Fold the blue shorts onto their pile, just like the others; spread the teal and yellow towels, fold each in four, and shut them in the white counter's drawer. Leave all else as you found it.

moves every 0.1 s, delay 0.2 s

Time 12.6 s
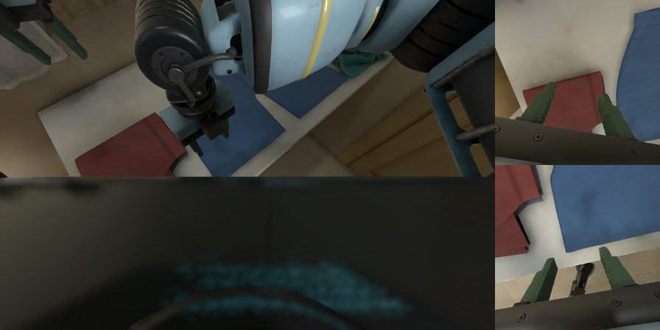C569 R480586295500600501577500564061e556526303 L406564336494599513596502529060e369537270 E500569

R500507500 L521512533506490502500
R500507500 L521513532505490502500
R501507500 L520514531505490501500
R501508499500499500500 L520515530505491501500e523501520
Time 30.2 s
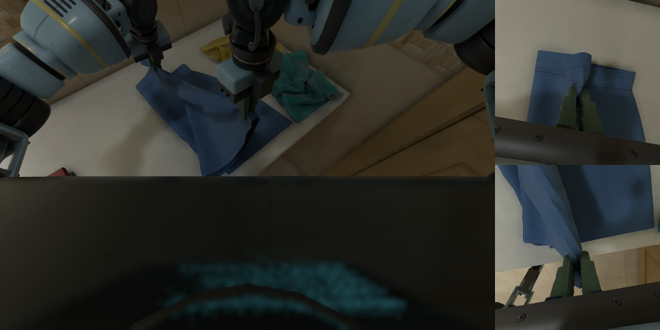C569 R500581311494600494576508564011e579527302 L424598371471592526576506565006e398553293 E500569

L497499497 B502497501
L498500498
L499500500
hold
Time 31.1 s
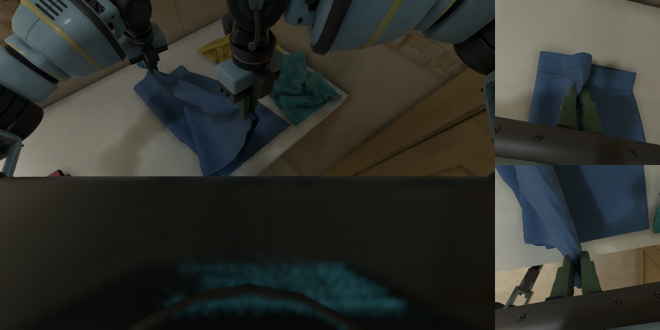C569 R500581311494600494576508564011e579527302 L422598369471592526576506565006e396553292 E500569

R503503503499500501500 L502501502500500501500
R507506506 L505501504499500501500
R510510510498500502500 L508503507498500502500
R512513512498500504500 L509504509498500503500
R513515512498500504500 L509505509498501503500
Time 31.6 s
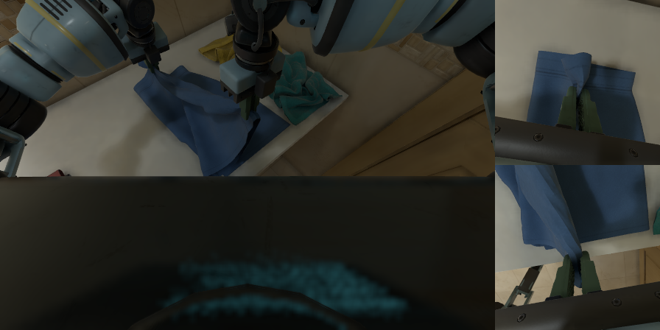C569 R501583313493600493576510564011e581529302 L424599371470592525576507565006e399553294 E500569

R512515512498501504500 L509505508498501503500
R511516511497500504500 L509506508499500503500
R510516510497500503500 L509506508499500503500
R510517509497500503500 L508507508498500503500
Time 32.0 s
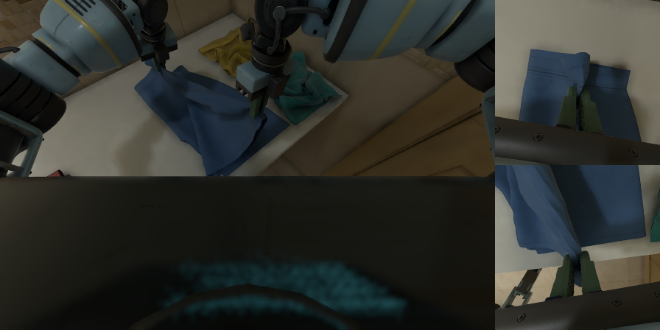C569 R507590318487599489575517563011e588535301 L428601375466592522576513564006e408553297 E500569

R509518508498500503500 L508507507498500503500
R509519508498500504500 L507508506499501503500
R508519508497500504500 L507509506499501503500
R507519508497500503500 L507511506498500503500
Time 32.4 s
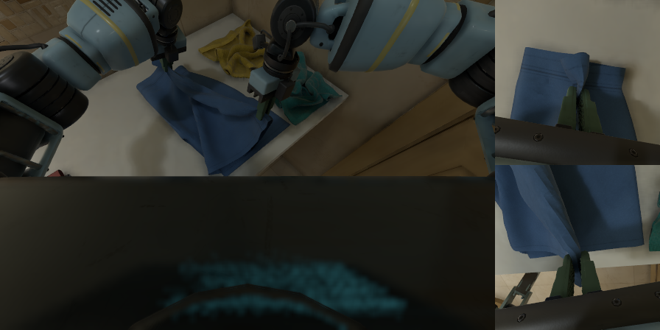C569 R511597322482597485574523563011e592542299 L432604378462590519575518564006e416553300 E500569

R507520507498500503500 L507512506498500503500
R507522506498501503500 L506512506499500503500
R506521505497501503500 L506512505499500503500
R504517504498500503500e502508498 L505510503499500502500
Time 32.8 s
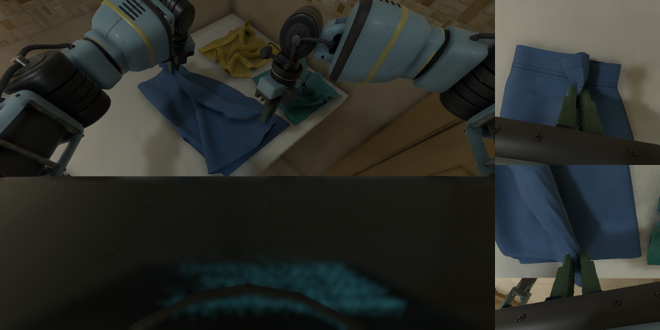C569 R514606325477595481573530562011e594548298 L434609381458589517574523563006e426554302 E500569

R503512503499500502500 L503508502499501501500
R501506502 L501504501
hold
R500500500
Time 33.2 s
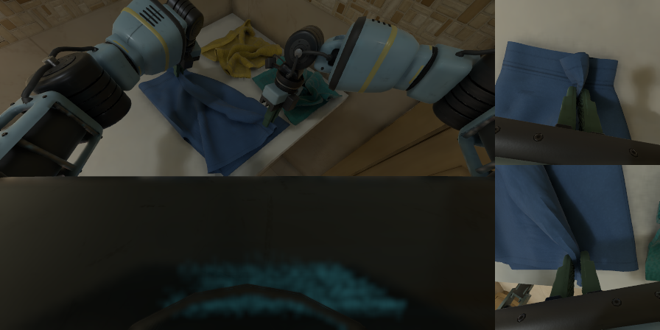C569 R516613327474594478572534560011e594551297 L436613382456588516574526562006e432555302 E500569

hold
hold
R500500500500500500528 L500500500500499500533
L500500501
hold
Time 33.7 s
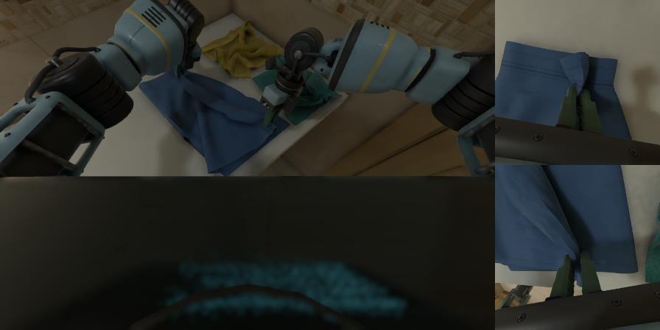C569 R516613327474594478572534560013e594551297 L436613382456588516574526562007e433555302 E500569

R500499500
hold
L500499500
R500499500500500500540 L500499500500501500540
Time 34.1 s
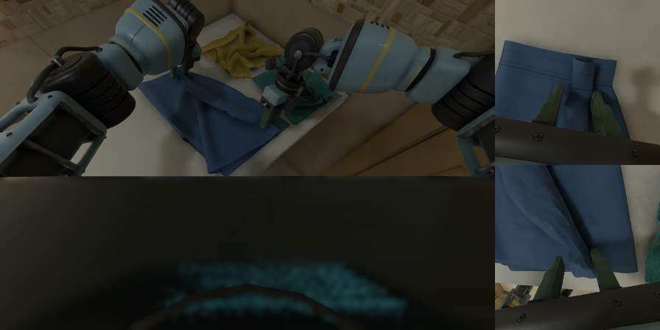C569 R516613327474594478572534560039e594551297 L436613382456588516574526563039e433555302 E500569

R500498500500500500540 L500499500500500500540
R500498500500500500540 L500499500500500500540
R500498500500500500532 L501498500500500500534
R500498500
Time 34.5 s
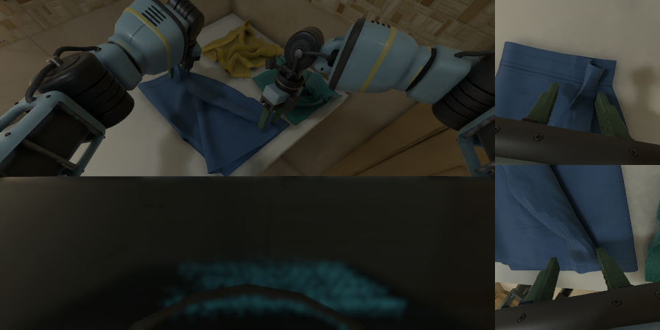C569 R516612327474594478572534560068e594550297 L436613382456588516574526563067e433555302 E500569

R500498500 L500499500
R500498500
L500499500
R500499500
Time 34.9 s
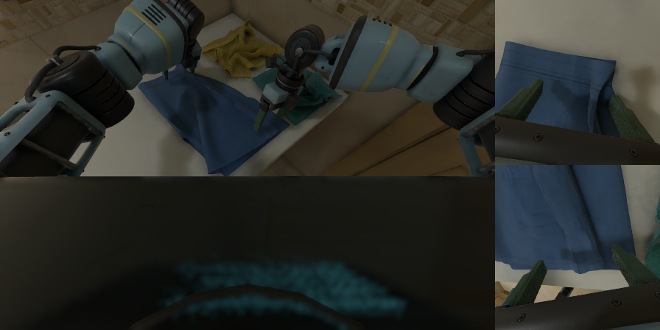C569 R516612327474594478572534560093e594550297 L436612382456588516574526562094e433555302 E500569

hold
hold
hold
R499496501501500498467 L503492498500499498472
R499492501503500496500 L507484497501498496500
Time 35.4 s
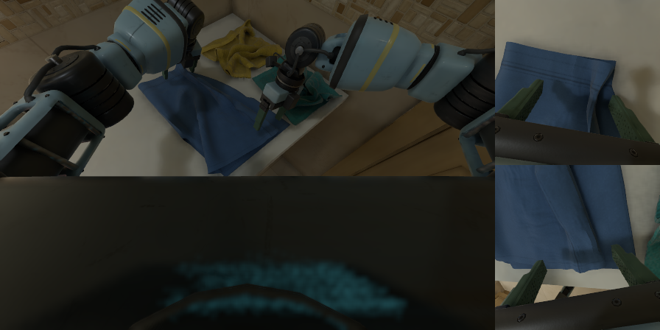C569 R516611327474594478572534560093e594550297 L436612382456588516574526562094e433555302 E500569

R497488501506499493500 L511478495502497494500
R496488502507499491463 L516478492502496492469
R494491503507499492500 L521485490501495490500
R492496503507499492500 L527494488501495490500e492499499
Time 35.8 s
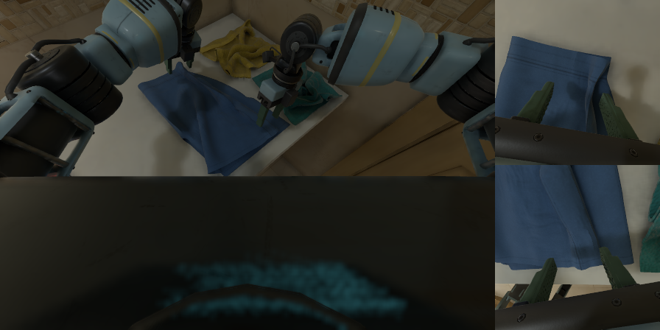C569 R515607328483597485574523563048e591545299 L441603380463591516573518566052e427552302 E500569

R491500503507498493500 L532500485500495490500
R490501503506497493500 L535502484500495490500
R492501503506497493500 L530503486500495490500
R495503502505498494500 L522505491500496491500
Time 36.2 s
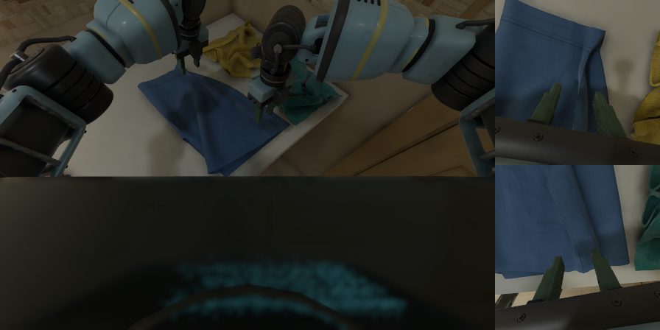C569 R511606329494600495574508567040e584541301 L455602374476596515569506572046e425553302 E500569

R497510501503499497500 L511514496500498494500
R499518500 L503524499
R500519500 L498525502
R500516500 L498522502
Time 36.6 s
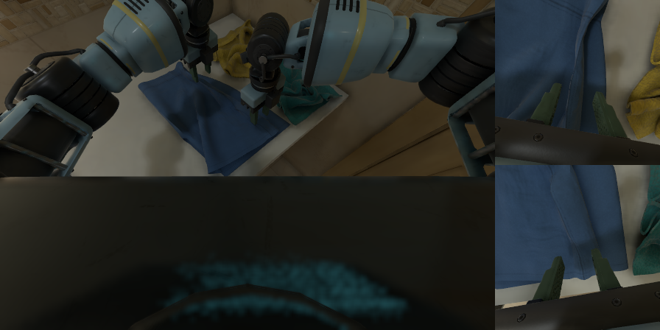C569 R510610330500600500573500568040e580542302 L460608371484598514567500574046e425558301 E500569

R500509500 L499512501
hold
hold
R500500500
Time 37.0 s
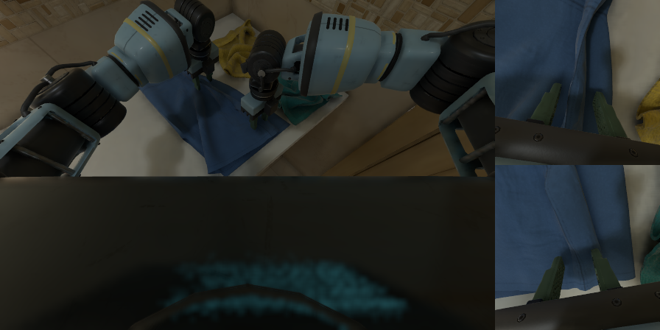C569 R510614330500600500573500569040e580545302 L460614372484598514567500574046e426561300 E500569

R500504500
R500507500
R500505500
R500502500
R500502500
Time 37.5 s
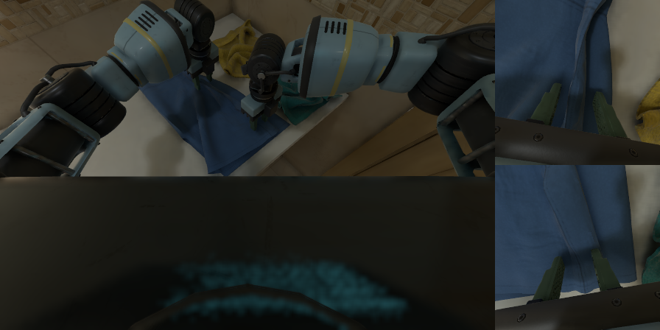C569 R510616330500600500573500568040e580546302 L460614372484598514567500574046e426561300 E500569

R500502500
R500502500
hold
R500501500
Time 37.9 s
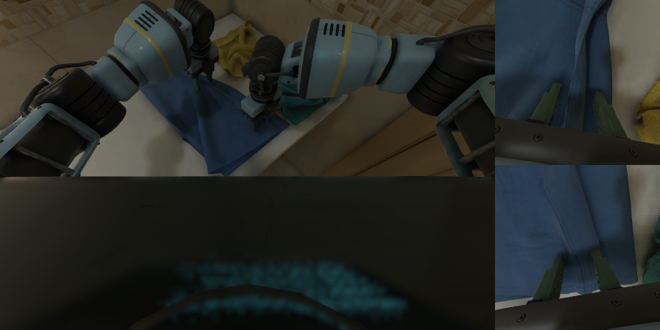C569 R510617330500600500573500569040e580546302 L460614372484598514567500574046e426561300 E500569

R500501500
R500502500
hold
R500501500
R500501500
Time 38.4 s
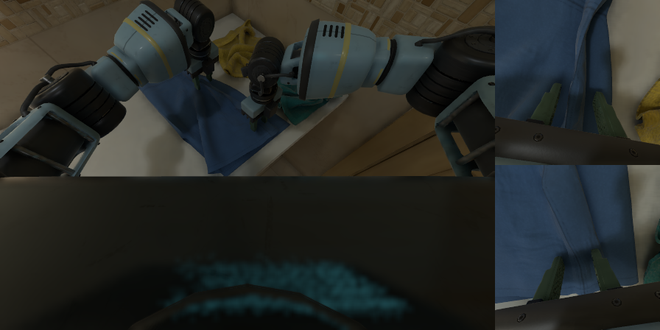C569 R510618330500600500573500569040e580546302 L460614372484598514567500574046e426561300 E500569

R500502500
hold
hold
hold
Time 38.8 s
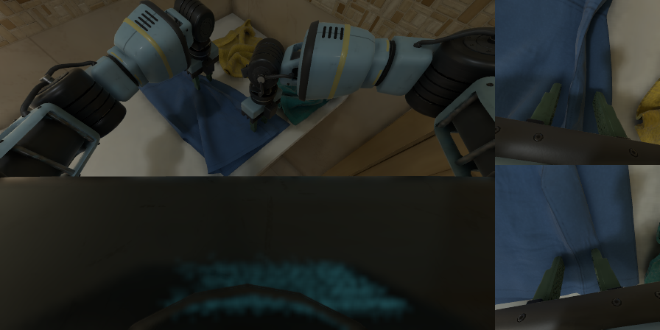C569 R510618330500600500573500569040e580547302 L460614372484598514567500574046e426561300 E500569

R500500500500500500491 L500500500500500500492
hold
hold
hold
R500500500500500500495 L500501501500500500493
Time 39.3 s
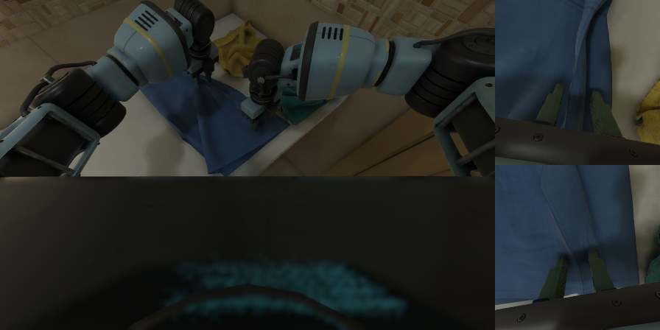C569 R510618330500600500573500569031e580547302 L460614372484598514567500574038e426561300 E500569

hold
L500500500
hold
R500500500500500500492 L500500500500500500492
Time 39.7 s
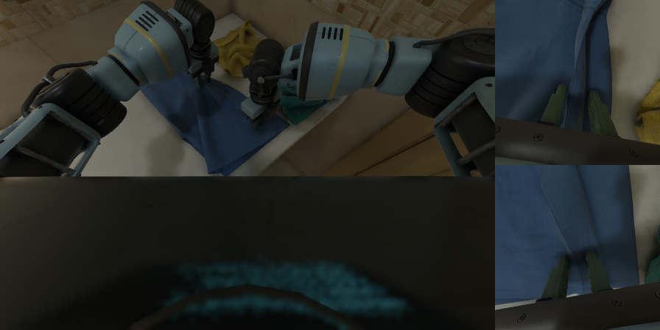C569 R510618330500600500573500569026e580547302 L460614372484598514567500574031e426561300 E500569

L500501500
hold
hold
R500500500500500500494 L500500500500500500492
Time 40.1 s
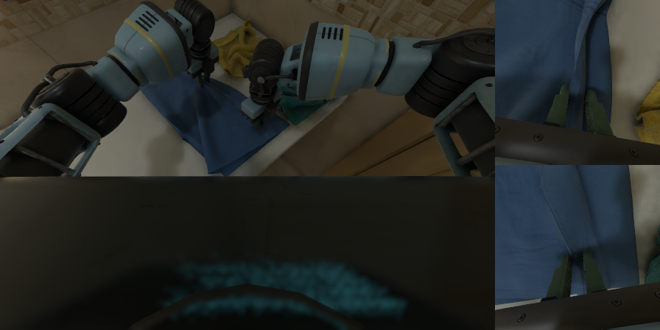C569 R510618330500600500573500569018e580547302 L460614372484598514567500574023e426561300 E500569

hold
hold
hold
R500500500500500500496 L500500500500500500492
L499501500500500500492
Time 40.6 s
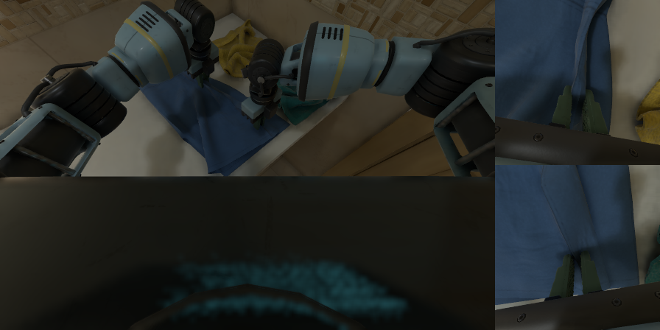C569 R510618330500600500573500569012e580547302 L460614372484598514567500574015e426561300 E500569

R500500500500500500503 L499501500500500500504
L500500500
R500500500500500500495 L500500500500500500495
hold
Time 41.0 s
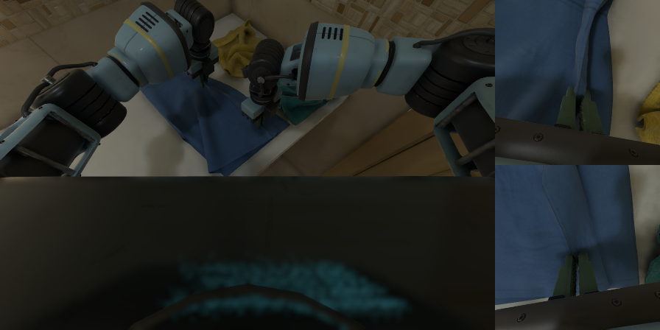C569 R510618330500600500573500569006e580547302 L460614372484598514567500574007e426561300 E500569

hold
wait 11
R500495500 L501496500500500501500
R501489500499500501500 L501492500500499502500
R504484502498500502500 L502487501500500503500
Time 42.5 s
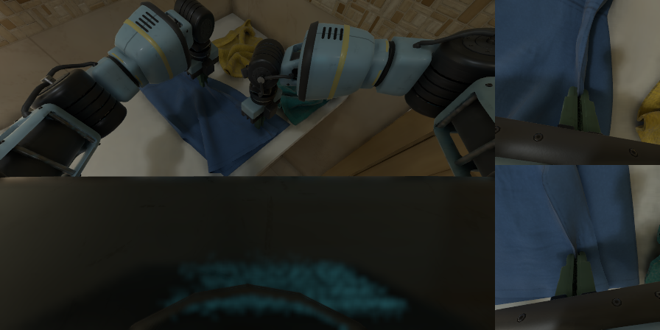C569 R510618330500600500573500569002e580546302 L460614372484598514567501574002e426561300 E500569

R506482503497500503500 L503486501500500503500
R506482504497500503500 L504486502500500503500
R507484505497500502500 L505488502499500504500
R508488506497500502500 L505492503499500504500
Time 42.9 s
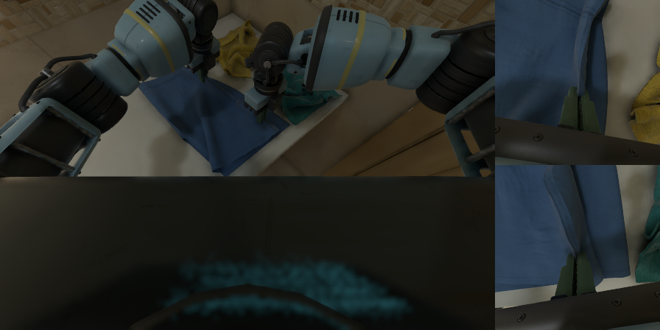C569 R512610331496600496573506568002e583544302 L461608372480597514567503574002e429557301 E500569

R509492506497500503500 L506495504500500504500
R512496508497501504500 L507498505501500505500
R514498509496501505500 L509500507501501507500
R514498510495501506500 L510501508501501507500
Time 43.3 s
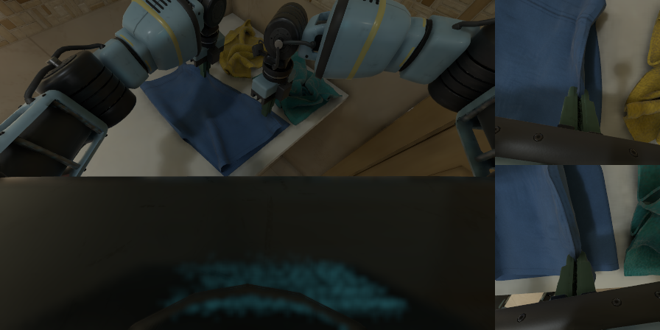C569 R516606334491599492573512568002e587543300 L464606374473595514566508575002e436554302 E500569

R514499510495501506500 L510501508501500507500
R510501508496500504500 L507503506501500505500
R506505505498500502500 L505505504501501503500
R503512503499500501500 L503509504
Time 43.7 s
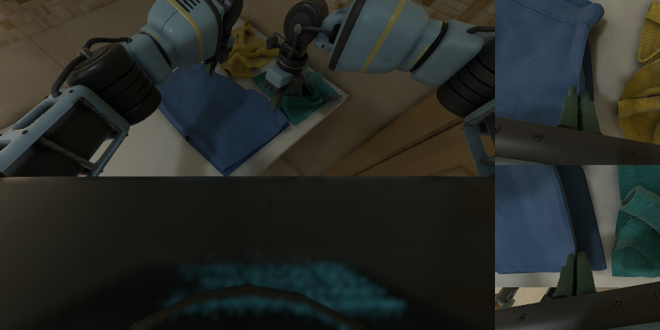C569 R521606338483597485572523566002e591545299 L467607377464592515566514574002e450552302 E500569

R503517503 L503514502
R502517502 L502514501
R501514500 L501511501
R500507500
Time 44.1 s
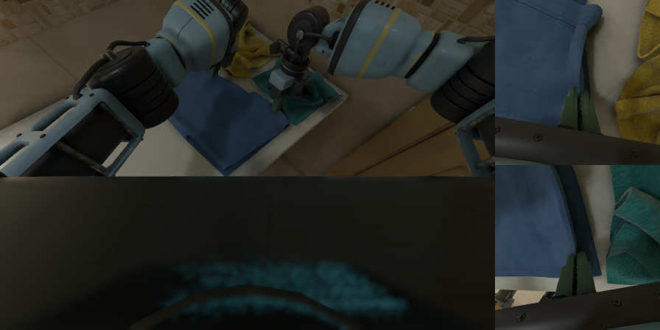C569 R523612339482597483572524565002e591549299 L468612378463592515566514574002e457552300 E500569

R500502500
L500500500
hold
R500500500500500500540 L500500500500500500540
R500500500500500500540 L500500500500500500540
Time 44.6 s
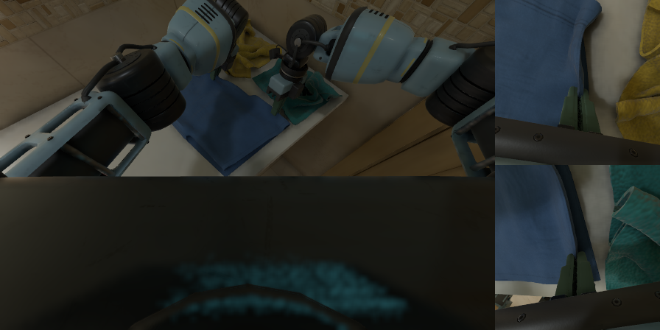C569 R523614339483597484572524566002e591549299 L469613379464592516566514574002e459552300 E500569

R500499500500500500540 L500500500500500500539
R500498500500500500529 L500499500
R500498500 L500498500
R500498500 L500497500
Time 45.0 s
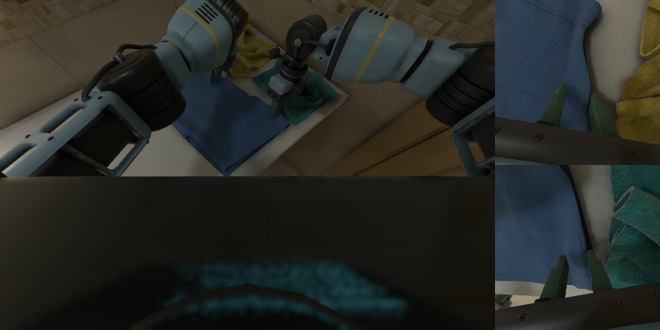C569 R523614339483597484572524566042e591549299 L469613379464592516566514574046e458552300 E500569

R500498500 L500497500
R500498500
R500498500 L500499500
hold
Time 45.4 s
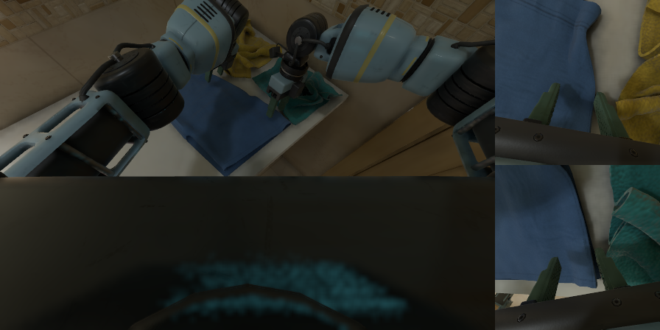C569 R523613339483597484572524566049e591549299 L469612379464592516566514574049e457552300 E500569

hold
hold
R499492499501501499506 L499492499500500500505
R498483498502502498500 L498482497e478494506
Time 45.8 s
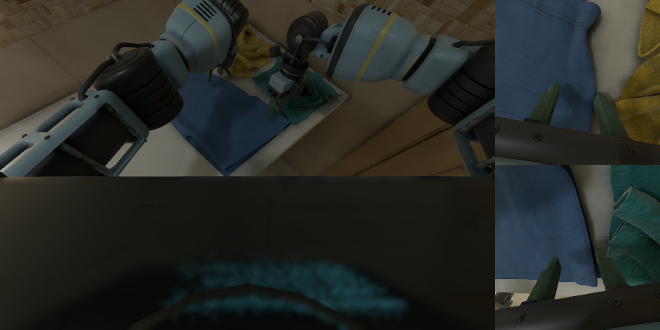C569 R523613339483597484572524565049e591549299 L469612379464592516566514574049e457552300 E500569

R497475498503503497500 L495474493e468491508
R497472498503504497500 L493471490
R497475500504506499500 L491476488501503498500
R498479502505507501500 L491480487502507496500
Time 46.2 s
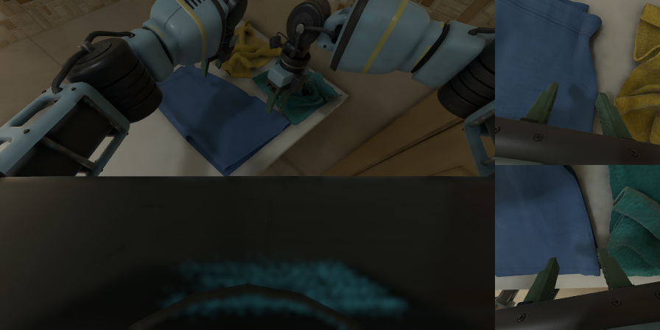C569 R522603338486598489575518563055e592543299 L467602376463592516566514574054e445549303 E500569

R498482504505508503500e507488498 L488483485502508495500
R497482505505509503500 L487483483502508495500
R497484505505509503500 L485484481502508495500
R496485506505508503500 L484486480502509495500
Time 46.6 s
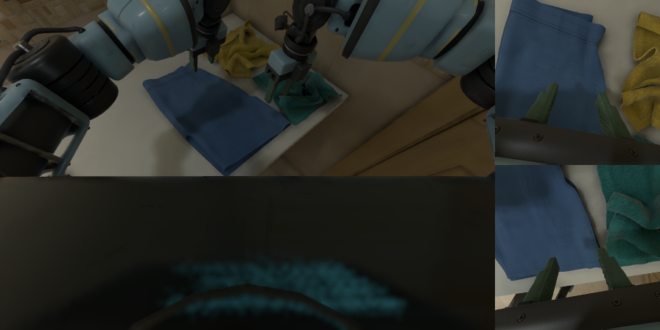C569 R521595340482598498582516555055e595538298 L462593369471593523575507566054e424550302 E500569

R496485507505508503500 L482487478502509495500
R495486507506508503500 L480488477502508495500
R495488508506509503500 L478489475502508495500e457499482
R495490510505509503500 L477490473502508495500
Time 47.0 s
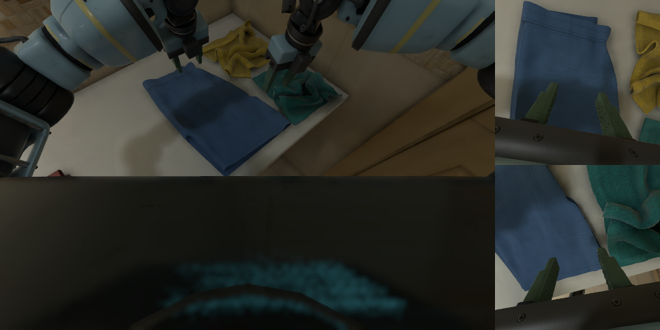C569 R519588343478597509588516545055e596535297 L454587359482594530583498556054e405551297 E500569

R494491510505508503500 L475491471502508495500
R493492511505508502500 L473493469502509495500
R493494511505508502500 L471494467502509495500
R494495512505508503500 L470496467502508495500
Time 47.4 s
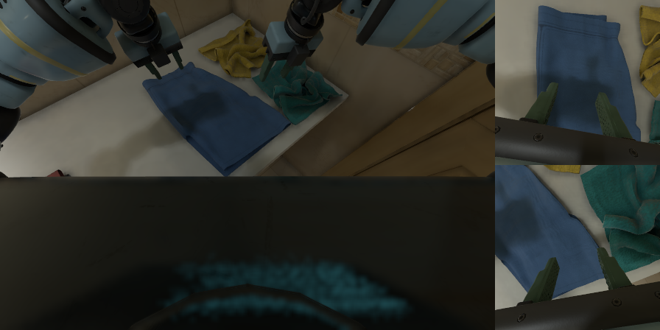C569 R516584347476595520592516535055e596533297 L443583346493593535589490544054e385551285 E500569

R495497510504507503500 L474498472501506496500
R496498508503505502500 L482499479501505497500
L491499489
R500500502501501500500 L497500497
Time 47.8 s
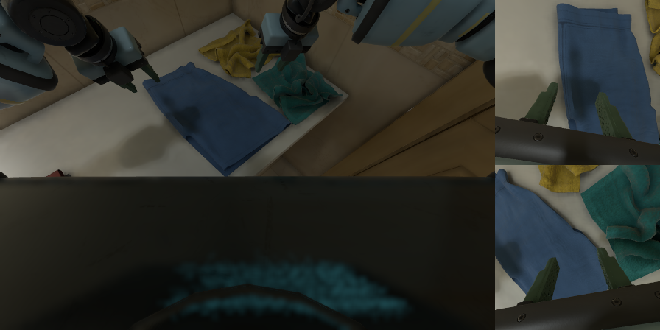C569 R514582351475593528595518526055e595533298 L432582334503593538592483535054e370551270 E500569

hold
hold
B500500501
B501498507
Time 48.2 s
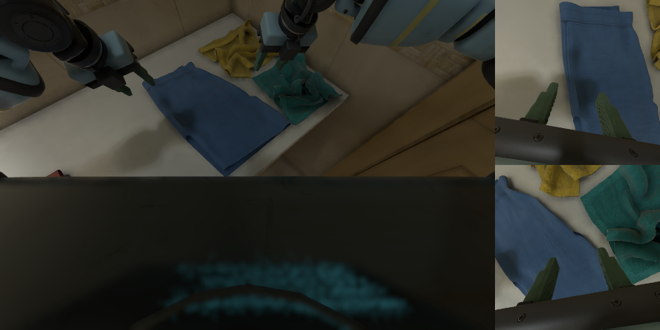C569 R514582352475592529595518525055e594533298 L431582333503593538592483534054e369551269 E500569

B503494519
B505489533
R501501500 B507485545
B508482556
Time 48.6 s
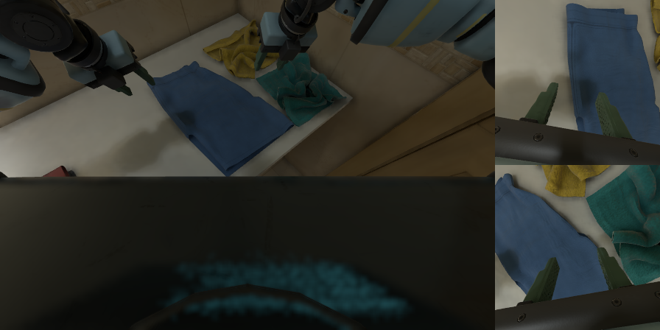C569 R514582352475592529595518525055e595533298 L431582333503593538592483534054e370551269 E500569

B510480564
B511478570
B512477573
B512477572
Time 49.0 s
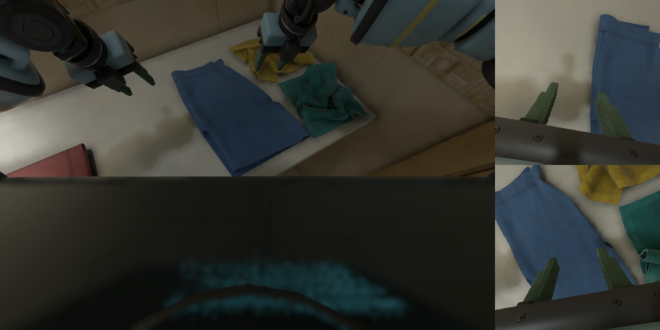C569 R514582352475593529595518525055e595533298 L431582333503593538592483534054e370551269 E500569

B511477571
B510479566
B509482558
B507485548
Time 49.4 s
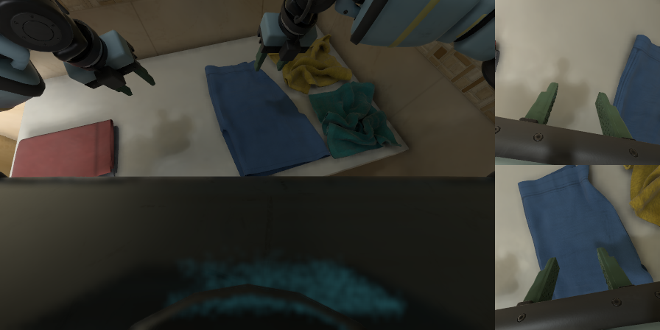C569 R514582352475593529595518525055e594533298 L431582333503593538592483534054e369551269 E500569

B505488537
B504492524
B502497510
hold
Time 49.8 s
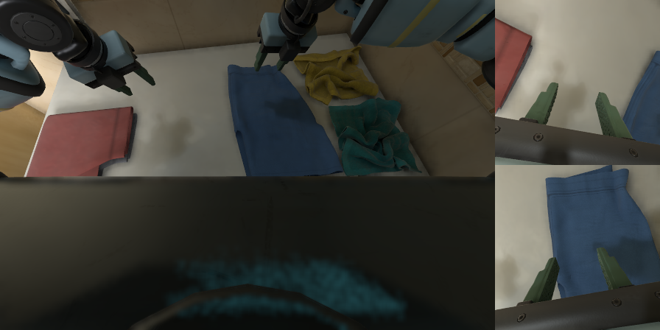C569 R514582352475593529595518525055e594533298 L431582333503593538592483534054e369551269 E500569

hold
hold
hold
hold
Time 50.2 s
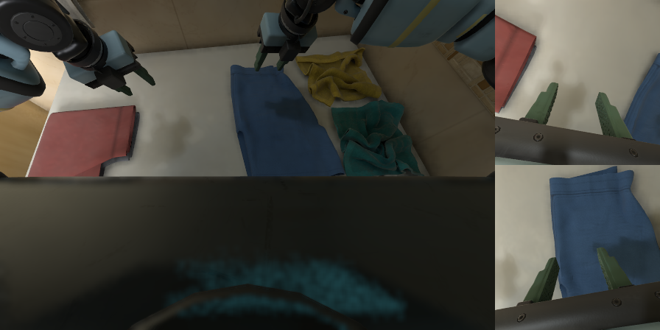C569 R514582352475592529595518525055e595533298 L431582333503593538592483534054e370551269 E500569

hold
E500499
E500484
E500457
E500430
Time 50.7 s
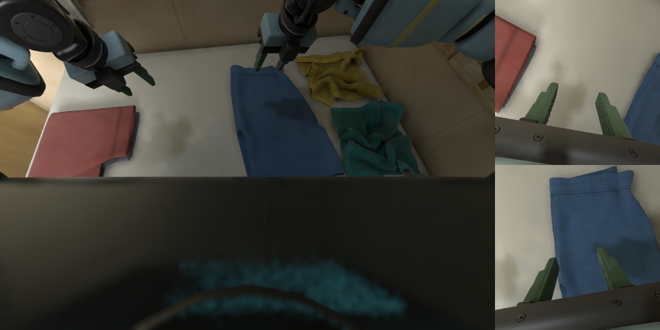C568 R514582351475592529595518525055e595533298 L431582333503593538592483534054e370551268 E500568

E500418
E500428
E500455
hold
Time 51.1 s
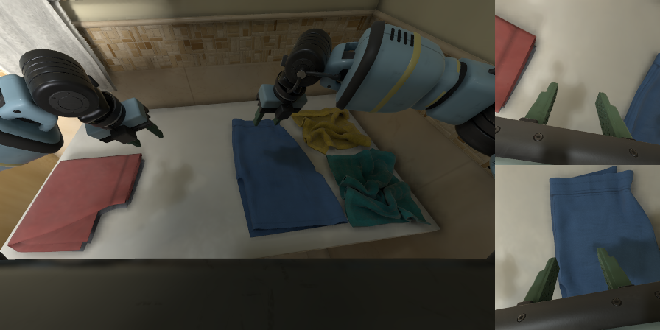C550 R514588347475592529595518525055e595539293 L431588328503593538592483534054e370557264 E500550

hold
hold
hold
hold
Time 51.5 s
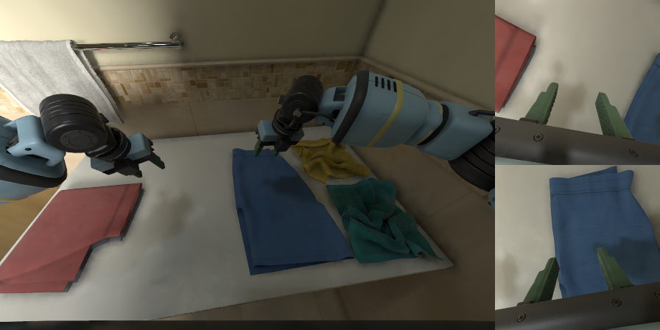C546 R514590346475592529595518525055e595541292 L431589327503593538592483534054e370558263 E500546

hold
R504500503500501500524 L509500505500501500506
R508500506 L520500511500503499500
R512502510499502501500 L530501517500505499500
R515503513499503502500 L537503521500506499500
R515504514500503502500 L539504523500507498500
